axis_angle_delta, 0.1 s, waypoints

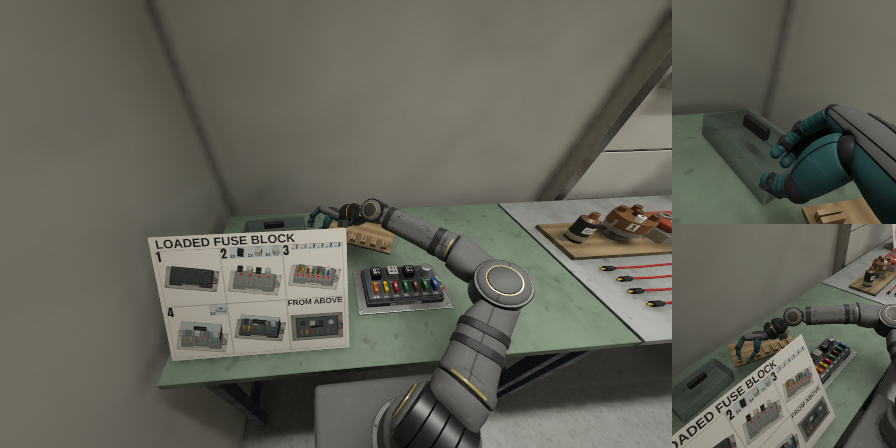R 563 176 115, -7 62 -78, 84 46 29, 16, tips 13 25 104, 18 53 105, 3 54 105. Base. Camera 24 151 596, 75 -7 -66, -9 -100 0

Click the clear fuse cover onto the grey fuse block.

position: 2.7 3.1 0.1; rotation: 0.52 0.60 -0.60 11.7; gripper: 1.5; thumb: 0.0 0.0 0.0; index: 0.0 -0.1 0.0; middle: 0.1 0.0 0.0
base: 0.0 0.0 0.0
